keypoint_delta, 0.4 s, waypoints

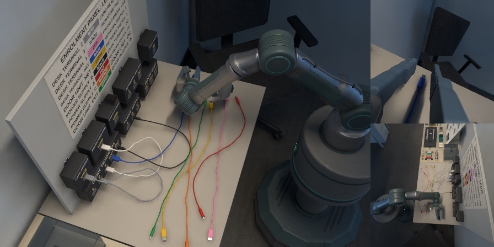R 32 1187 1087, 14 35 92, 99 -5 -14, 36. Base. Camera 1254, -1 82 57, 100 1 0

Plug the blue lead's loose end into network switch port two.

R497520505514502500513500494 B500500500
